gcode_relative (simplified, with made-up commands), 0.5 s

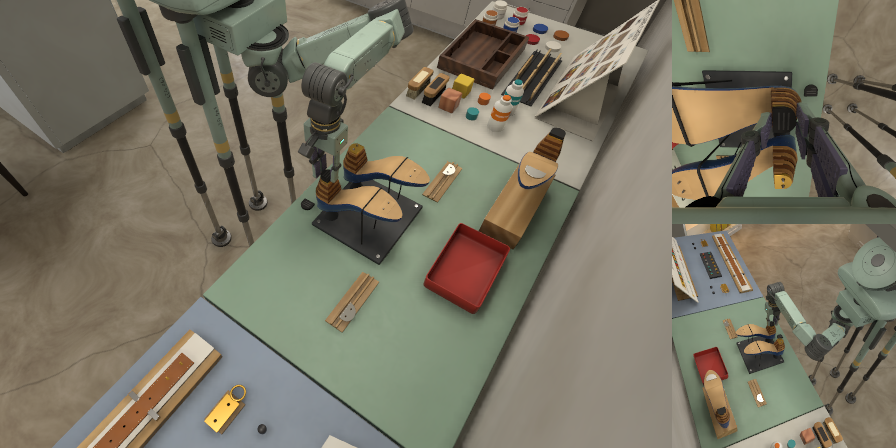R 563 -186 983, 0 0 -100, -100 -1 0, 31. Base. Camera 979 -734 1732, -33 47 -82, 82 58 0

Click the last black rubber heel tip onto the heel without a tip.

G91 G1 X-8.0 Y-0.6 Z4.2 A0.0 B0.0 C-3.0 S38.8
M100 (base) 0.0 0.3 0.0
